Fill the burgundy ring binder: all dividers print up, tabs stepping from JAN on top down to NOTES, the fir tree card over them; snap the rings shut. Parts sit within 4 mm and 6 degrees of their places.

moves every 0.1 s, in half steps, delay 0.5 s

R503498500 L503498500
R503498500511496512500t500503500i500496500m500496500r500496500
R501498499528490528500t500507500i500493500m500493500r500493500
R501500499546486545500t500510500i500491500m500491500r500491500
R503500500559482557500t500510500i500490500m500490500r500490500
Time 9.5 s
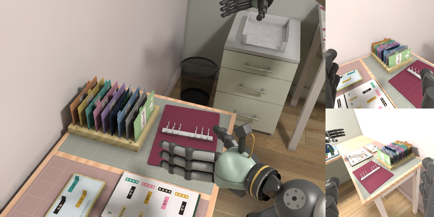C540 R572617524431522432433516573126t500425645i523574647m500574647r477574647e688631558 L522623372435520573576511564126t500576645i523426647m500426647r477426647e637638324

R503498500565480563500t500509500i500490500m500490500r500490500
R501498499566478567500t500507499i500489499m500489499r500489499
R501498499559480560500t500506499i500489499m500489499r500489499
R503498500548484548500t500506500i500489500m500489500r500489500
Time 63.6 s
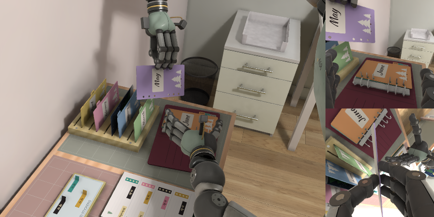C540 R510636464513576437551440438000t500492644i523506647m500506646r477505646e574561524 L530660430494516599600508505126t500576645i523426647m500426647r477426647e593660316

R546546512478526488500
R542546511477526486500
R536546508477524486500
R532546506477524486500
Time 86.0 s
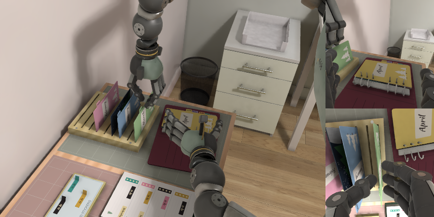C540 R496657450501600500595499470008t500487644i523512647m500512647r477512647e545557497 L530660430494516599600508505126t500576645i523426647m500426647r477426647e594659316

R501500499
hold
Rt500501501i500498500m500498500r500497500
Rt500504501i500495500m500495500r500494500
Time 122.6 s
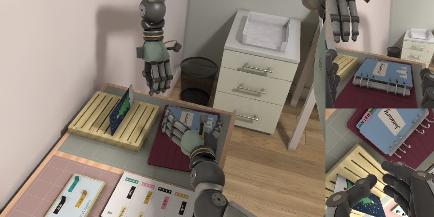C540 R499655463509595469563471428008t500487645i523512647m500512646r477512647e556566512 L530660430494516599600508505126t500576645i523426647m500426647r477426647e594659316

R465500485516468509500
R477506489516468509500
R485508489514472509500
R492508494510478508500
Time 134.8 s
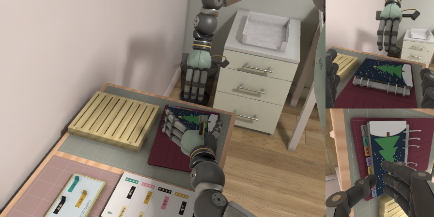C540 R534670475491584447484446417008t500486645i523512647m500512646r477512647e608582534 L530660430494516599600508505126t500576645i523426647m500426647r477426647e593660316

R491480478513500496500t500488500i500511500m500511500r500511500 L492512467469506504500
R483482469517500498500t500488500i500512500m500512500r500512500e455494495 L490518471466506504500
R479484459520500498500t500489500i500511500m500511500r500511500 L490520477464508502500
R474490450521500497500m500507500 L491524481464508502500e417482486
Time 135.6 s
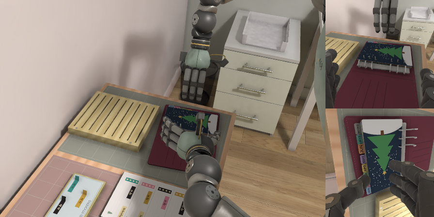C540 R531666469492591459483459411040t500471645i523528647m500528647r477528647e599581533 L527665422500546589599511495126t500576645i523426647m500426647r477426647e577657310

R476512446519500497500e404484447 L499536499467508503500e418466517
R484512455519500497500e415476447 L499532499477506502500e443472511
R489512464516500497500e432476451 L501530499487502501500e466480498
R496508477510500499500e455482465 L503524497e482488489
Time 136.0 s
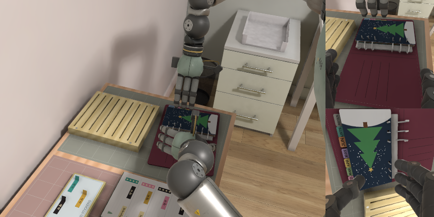C540 R524667457496596474482474405047t500467645i523532647m500532647r477532647e578583526 L525673420502567574599511487126t500576645i523426647m500426647r477426647e558651308

R499504487506500500500e473486479 L503516497e491492490
R500502494503500500500 L504514499e500498492
hold
Lt500498501
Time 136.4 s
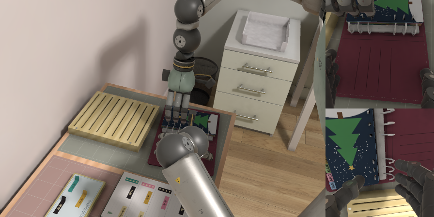C540 R520669449498599486482486403047t500467645i523532647m500532647r477532647e560578515 L524680419504578562598510482126t500576645i523426647m500426647r477426647e546645309

hold
hold
hold
R501498501 Lr500501501
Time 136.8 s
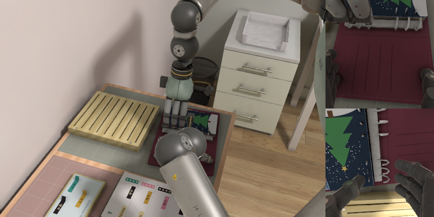C540 R519671446498600490482490402047t500467645i523532647m500532647r477532647e556576512 L524681419505579561598508482126t500577644i523426647m500426647r477425646e543643308

Lt500497501
Lr500502501
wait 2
R499512499504500499500 Lr500503501
R497526497511502498500e468496470 Lt500496502
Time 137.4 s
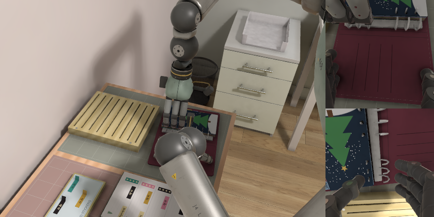C540 R519671447498600490482490402047t500467645i523532647m500532647r477532647e557577513 L524681419505579561598508482126t500577644i523426647m500426647r477425646e543643308

R499532496511502498500e468490467
R500530497509500498500e473498473 Lr500504501
R504520507 Le512506495
R506508516503500500500 Lt500495502
R505492520499502501500
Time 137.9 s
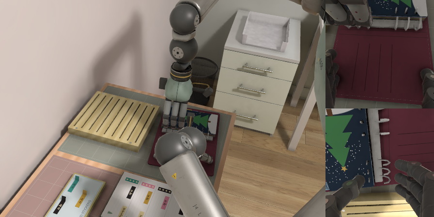C540 R519675446500600495481495402047t500467645i523532647m500532647r477532647e553576510 L524681419505579561598508482126t500577644i523426647m500426647r477425646e543644308

R506490522
R504486526496500501500r500498500 Lt500495502r500505502
R506486527496500501500r500497500
R507484523496500501500m500498500
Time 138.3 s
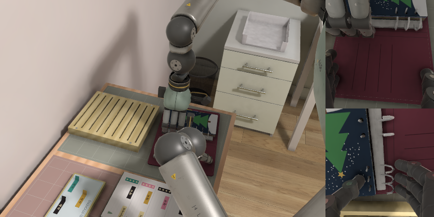C540 R519678448500600498481498402049t500467645i523532647m500533647r477533647e551575507 L524681419505579561598508482126t500577644i523426647m500426647r477425646e543643308

R505482517496500501500 Lr500506503
R505488517496500501500 Lt500494502
R506494519496500501500
R503504516r500500499 Lr500507503
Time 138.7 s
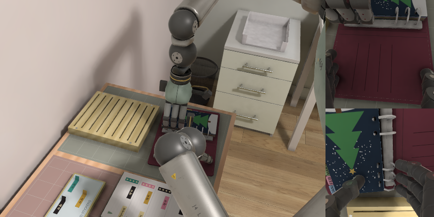C540 R520675453500600495480495402049t500467645i523532647m500533647r477533647e556574513 L524681419505579561598508482126t500577645i523426647m500426647r477425646e543643308

R501514507r500501500
R501518504r500501500 Lt500494503
R501518504m500502501 Lr500508503
R501524507501500499500i500499500m500503501
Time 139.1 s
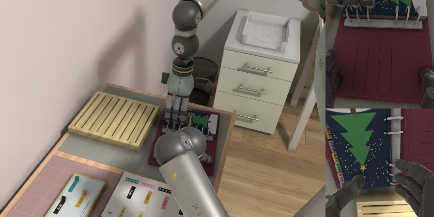C540 R521673457499600492481492402047t500467645i523532647m500532647r477531647e562574517 L524681419505579561598508482126t500576644i523426647m500426647r477425646e543643308

R501522507m500504501r500504501
R501518501m500506501 Lt500494502
R500510497m500507501r500507502 Lt500493502r500508502
Ri500502500m500508501 Lr500509502
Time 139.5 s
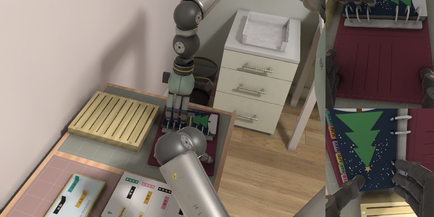C540 R522675459498600491481491402045t500467645i523532647m500529646r477529646e564575518 L524681419505579561598508482126t500576645i523426647m500426647r477425646e543643308

Rm500508501r500508502
R499504493m500508501r500509501 L504512499r500509503
R499494496m500509501r500509501 L504504499t500492503
R500480497501498499500r500509501 L503494497e493492490
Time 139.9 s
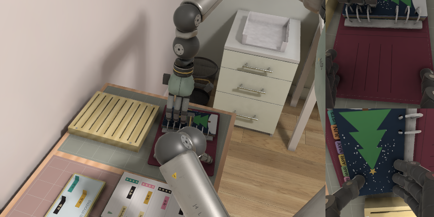C540 R522677460498600491481491402044t500467645i523531646m500528646r477528646e565576519 L524681419505579561598508482126t500576645i523426647m500426647r477425646e543643308

R500464500497498500500m500507501r500507501 L503480497505500503500t500493503e486482478
R501450507493498504500m500502500r500502500 L504466496511498501500r500505502e496486474
R503446519484498512500m500496500r500496500 L503460495521496500500t500503499r500496499e522498462
R503448527474498518500m500495499r500495499 L502462493531494499500t500505498r500494498
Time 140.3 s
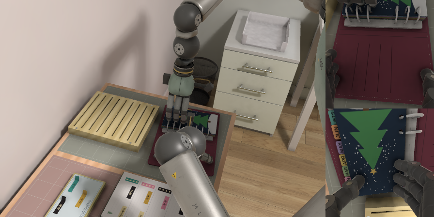C540 R522677461499600491481491402050t500467645i523532646m500534647r477534647e565576519 L524681419505579561598508482126t500575645i523426647m500426647r477427646e543643309

R501450531471498521500 L499462493536494498500t500505498r500494498
R500452530471496521500m500497500 L498462491537492496500
R499460525474496518500r500499500 L495464491537492496500
R500468521479498516500r500499500 L496464490537492499500
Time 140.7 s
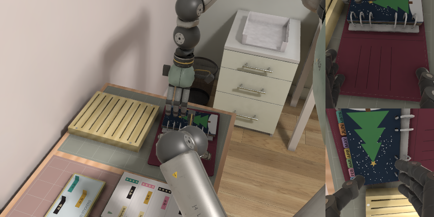C540 R521666463493598482483481403051t500467645i523532646m500536647r477536647e573572524 L524674419503572569598510485126t500571647i523426647m500426647r477431648e543641302

R499482511488500508500 L498470491531494499500
L498476491526494499500
L499486496516496499500
hold
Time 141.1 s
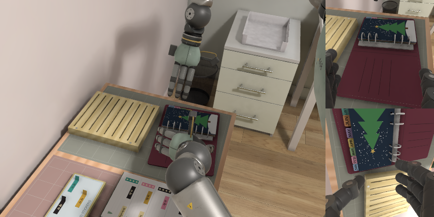C540 R521657469480591463489461409048t500467645i523532646m500532647r477533646e596573533 L523667418501554584599510492126t500575645i523426647m500426647r477427647e555642291

hold
hold
hold
hold
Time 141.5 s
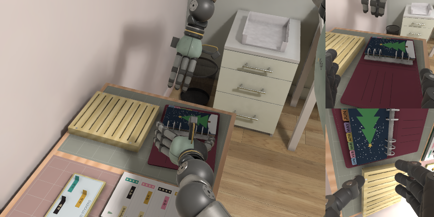C540 R520655470477588458491456411048t500467645i523532646m500532647r477532646e601573534 L523661416498537593599511498126t500575645i523426647m500426647r477427647e564643286

R503498497
R502500496
hold
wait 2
R502500493503500500500 L501506499492502500500
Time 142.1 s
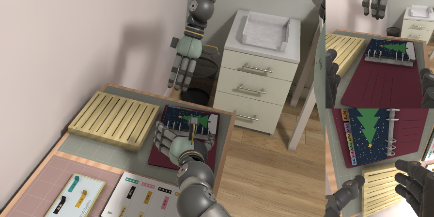C540 R521655470477588458491456411048t500467645i523532646m500532647r477532646e601574534 L523662417498537593599511498126t500575645i523426647m500426647r477427647e564643286

R502504487507500496500 L501514501482504500500
R500510479512500492500 L503524506473506503500
R497516470518502490500 L505532506466508504500
R499524463519502488500 L505538506463508504500
R502528460519502485500e412490468 L507540507463508504500
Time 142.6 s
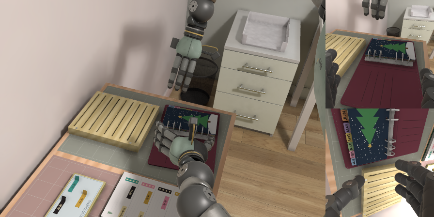C540 R521655470477588459491456411048t500467645i523532646m500532647r477532646e600574534 L523662417498538592599511498126t500575645i523426647m500426647r477427647e563643287

R505532463521502484500 L507542507463508504500
R503534468521500487500 L505542506464506502500
R503536473519500488500 L503538503474504501500
R504532480519502488500 L501530501486504502500
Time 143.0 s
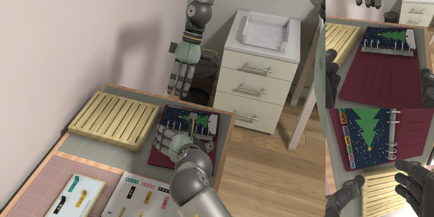C540 R520659465483593468488466407048t500467645i523532646m500532647r477532646e588573531 L523668418501557582599511491126t500575645i523426647m500426647r477427647e552642294

R505522488515502492500 L504524499
R503514492509500495500 L503518497
L504518496
R500500500501500499500
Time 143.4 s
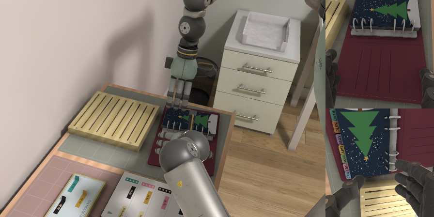C540 R521668458494599484484484403048t500467645i523532646m500532647r477532646e569572522 L524679419504577563598510483126t500575645i523426647m500426647r477427647e542641305

hold
R500500500
hold
hold
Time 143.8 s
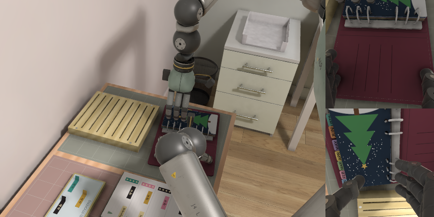C540 R521671456499600492483492402048t500467645i523532646m500532647r477532646e562573517 L524681420505578562598509482126t500576645i523426647m500426647r477426647e541641306

hold
R500498500
Lt500499501
hold
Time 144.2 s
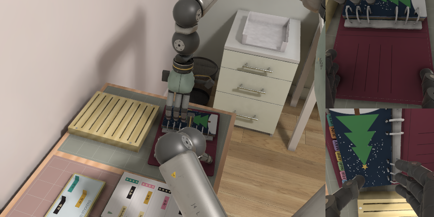C540 R521672456499600492482492402048t500467645i523532646m500532647r477532646e562573517 L524681420505579562598508481126t500576645i523426647m500426647r477426646e541641307

hold
R499504501500502500500
R497510503499504499500 Lr500501501
R500516503
R501516501
R503518503
R504526507 Lt500499500
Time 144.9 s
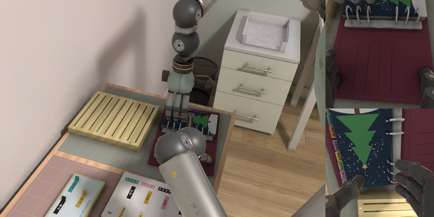C540 R521672456499600492482492402048t500467645i523532646m500532647r477532646e562573517 L524681420505579562598508481126t500576645i523426647m500426647r477426646e541641307

R505532512i500500501m500502501r500501501
R505536514
R505536514r500501502 Lr500503501
Rm500502502
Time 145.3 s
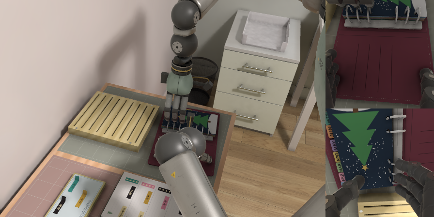C540 R521674457499600491481491402047t500467645i523532646m500531646r477531646e562575517 L524681419505579562598508482126t500576645i523426647m500426647r477425647e541641307

Lr500504501
Ri500498502
R505532506 L503514497
R504520504i500497502m500500502r500499502 L503506497r500505502
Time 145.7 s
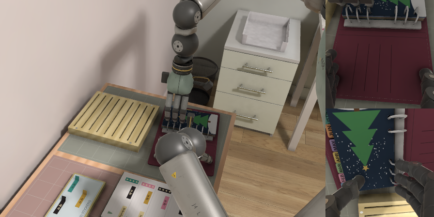C540 R521674458498599488482488402047t500467645i523533645m500532645r477532645e565576519 L524681419505579562598508481126t500575645i523426647m500426647r477424646e541641307

R504506502510502496500 L503496497t500501500
R501488501506502500500i500496502r500498502e490486495 L503482497504500504500t500501500
R503468506500502503500i500496501m500499501e512478511 L503466497510498502500
R505448517488500511500i500499500m500499500r500499500e554480533 L503460495521496500500t500499500r500499500
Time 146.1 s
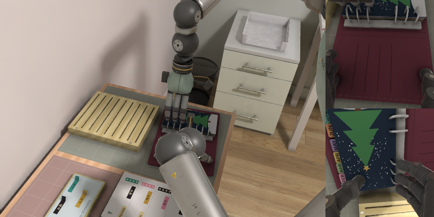C540 R521674458498599487482487403048t500467645i523534646m500533646r477533646e565576520 L524681419505579562598508481126t500575645i523426647m500426647r477425646e541641307

R505446533476498519500i500501499m500499499r500500499 L503460492531494499500t500499500r500498499
R505448541472496523500 L500460492536492498500r500498499
R504452540472498523500i500501499 L499464493537492496500
R500458535474498518500r500500499 L495464491538492498500
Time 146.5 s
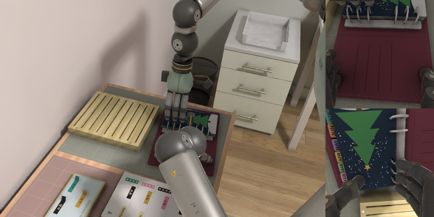C540 R520673459498599488481487403049t500467645i523532648m500533648r477532648e567573521 L524679419504578563598509482126t500576645i523426647m500426647r477428648e541641305

R500470527479498516500 L493466490536492498500r500499500
R499482514 L496470490531494499500
R501494501497500503500 L498476491526496499500
L499488496514496498500
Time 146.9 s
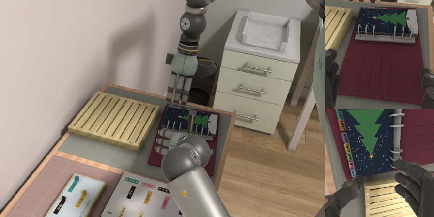C540 R521661465485594470485468406047t500467645i523532647m500532647r477532647e591573531 L524670418502562578599510489126t500575645i523426647m500426647r477427647e552642294

hold
hold
R503500500
L503498497
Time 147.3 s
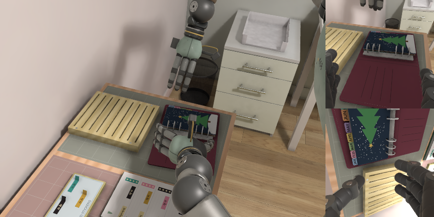C540 R520655470477588459490456411047t500467645i523532647m500532647r477532646e601573534 L523663417499541591599511496126t500575645i523426647m500426647r477426647e563643287

hold
hold
R502500496 L501500499
hold
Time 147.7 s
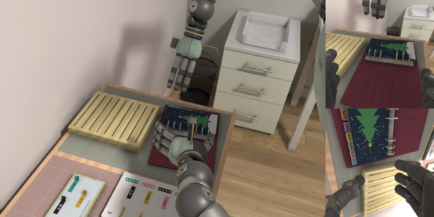C540 R520655470477588459490456411047t500467645i523532647m500532647r477532646e601574534 L522662417498538593599510498126t500575645i523426647m500426647r477426647e564643287

hold
hold
hold
hold
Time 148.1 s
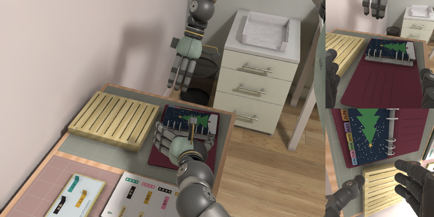C540 R520656470477588459490456411047t500467645i523532647m500532647r477532646e601574534 L522662417498538593599510498126t500575645i523426647m500426647r477426647e564643287

hold
hold
hold
hold
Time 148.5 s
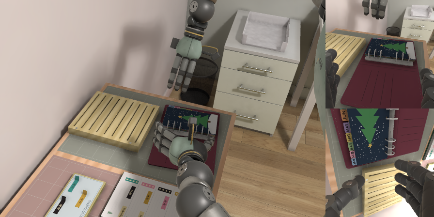C540 R520656470477588459490456411047t500467645i523532647m500532647r477532646e601574534 L522662417498538593599510498126t500575645i523426647m500426647r477426647e564643287

hold
hold
hold
hold
